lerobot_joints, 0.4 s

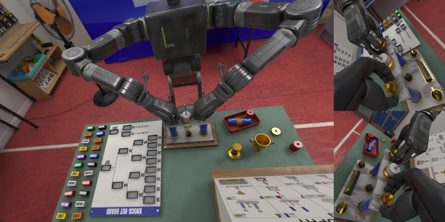R joints 99 41 -102 101 110 -48 -25, 450 -73 1066, 0 0 -100, 22 98 0, 30, tips 15 24 125, 24 69 125, 6 70 125, -10 40 64, -22 39 58. L joints 104 40 -109 99 120 -46 -36, 451 78 1065, 0 1 -100, -14 99 0, 31, tips 14 -24 124, 24 -70 126, 6 -70 126, -10 -40 64, -22 -41 56. Torso joints 381. Base. Camera 831 22 1641, -59 -15 -80, 0 98 -18
{"right_j1.pos": 98.9, "right_j2.pos": 41.3, "right_j3.pos": -101.8, "right_j4.pos": 101.1, "right_j5.pos": 110.1, "right_j6.pos": -48.4, "right_j7.pos": -25.1, "right_grip.pos": 32, "right_thumb_x.pos": 15.1, "right_thumb_y.pos": 24.0, "right_thumb_z.pos": 124.5, "right_index_x.pos": 24.1, "right_index_y.pos": 69.2, "right_index_z.pos": 125.4, "right_middle_x.pos": 6.0, "right_middle_y.pos": 69.7, "right_middle_z.pos": 125.5, "right_ring_x.pos": -9.8, "right_ring_y.pos": 39.5, "right_ring_z.pos": 63.8, "right_little_x.pos": -21.7, "right_little_y.pos": 39.2, "right_little_z.pos": 58.4, "left_j1.pos": 104.1, "left_j2.pos": 39.9, "left_j3.pos": -109.3, "left_j4.pos": 99.0, "left_j5.pos": 119.9, "left_j6.pos": -46.3, "left_j7.pos": -36.0, "left_grip.pos": 32, "left_thumb_x.pos": 14.3, "left_thumb_y.pos": -23.9, "left_thumb_z.pos": 124.3, "left_index_x.pos": 23.6, "left_index_y.pos": -69.8, "left_index_z.pos": 125.7, "left_middle_x.pos": 6.5, "left_middle_y.pos": -69.6, "left_middle_z.pos": 125.6, "left_ring_x.pos": -9.7, "left_ring_y.pos": -40.1, "left_ring_z.pos": 64.1, "left_little_x.pos": -22.0, "left_little_y.pos": -40.7, "left_little_z.pos": 56.4, "t1.pos": 380.7, "forward.pos": 0.0, "left.pos": 0.0, "turn_left.pos": 0.0}

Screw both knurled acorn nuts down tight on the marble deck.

{"right_j1.pos": 90.0, "right_j2.pos": 35.3, "right_j3.pos": -90.2, "right_j4.pos": 87.4, "right_j5.pos": 121.4, "right_j6.pos": -69.0, "right_j7.pos": -59.8, "right_grip.pos": 32, "right_thumb_x.pos": 14.8, "right_thumb_y.pos": 23.4, "right_thumb_z.pos": 123.8, "right_index_x.pos": 24.0, "right_index_y.pos": 69.3, "right_index_z.pos": 125.3, "right_middle_x.pos": 6.7, "right_middle_y.pos": 69.7, "right_middle_z.pos": 125.5, "right_ring_x.pos": -9.8, "right_ring_y.pos": 40.4, "right_ring_z.pos": 65.8, "right_little_x.pos": -20.7, "right_little_y.pos": 39.3, "right_little_z.pos": 59.8, "left_j1.pos": 119.8, "left_j2.pos": 36.6, "left_j3.pos": -128.7, "left_j4.pos": 110.8, "left_j5.pos": 95.4, "left_j6.pos": -27.9, "left_j7.pos": 17.0, "left_grip.pos": 32, "left_thumb_x.pos": 14.6, "left_thumb_y.pos": -24.1, "left_thumb_z.pos": 124.3, "left_index_x.pos": 23.6, "left_index_y.pos": -70.5, "left_index_z.pos": 125.8, "left_middle_x.pos": 6.5, "left_middle_y.pos": -69.6, "left_middle_z.pos": 125.7, "left_ring_x.pos": -9.7, "left_ring_y.pos": -40.4, "left_ring_z.pos": 65.8, "left_little_x.pos": -21.9, "left_little_y.pos": -39.5, "left_little_z.pos": 58.3, "t1.pos": 381.2, "forward.pos": 0.0, "left.pos": 0.0, "turn_left.pos": 0.0}
